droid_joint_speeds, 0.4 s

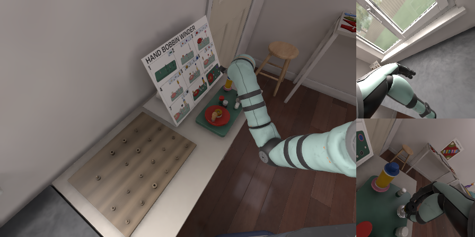R joints 7 20 73 108 29 -152 125, 72 -657 78, 1 0 -100, -88 -48 -1, 18, tips 12 24 104, 20 54 105, 5 54 105. L joints 68 -15 26 106 43 -162 57, 537 159 318, 0 0 -100, -100 0 0, 81, tips 13 10 103, 18 -89 104, 3 -90 105. Torso joints 267. Base. Camera 402 -136 612, -7 -60 -79, -100 8 3

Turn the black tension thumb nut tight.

[-0.09, -0.01, -0.05, 0.06, 0.08, 0.06, -0.12, 0.95, -0.005, -0.024, 0.008, 0.003, 0.013, 0.005, 0.000, 0.009, 0.004, 0.00, 0.00, 0.00, 0.00, 0.00, 0.00, 0.00, 0.00, 0.000, 0.000, 0.000, 0.000, 0.000, 0.000, 0.000, 0.000, 0.000, 0.000, 0.000, 0.000, 0.000]
